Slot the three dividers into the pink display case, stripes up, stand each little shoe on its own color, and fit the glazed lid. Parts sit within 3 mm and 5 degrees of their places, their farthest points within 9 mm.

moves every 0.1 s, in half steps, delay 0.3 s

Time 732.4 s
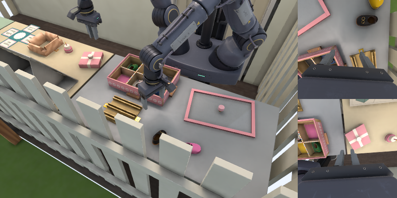C550 R424638469500600500412500548020e486545502 L496660379500600500423500436080e553561415

L542504385500446500500
L536514400498454499500
L531526421498462499500
L520532456498478501500
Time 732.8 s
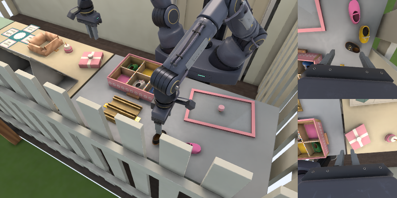C550 R424638469500600500412500548020e486545502 L506660350500600501460501408080e554567404

L511532480499492502500
L503518497
hold
L499498502498500499500
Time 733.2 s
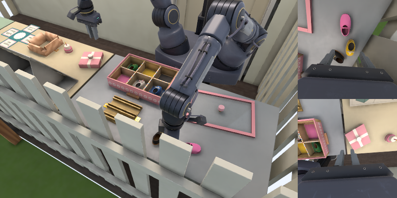C550 R424638469500600500412500548020e486545502 L511666336500600500482500402080e553575395

hold
hold
L497508503
L492520506
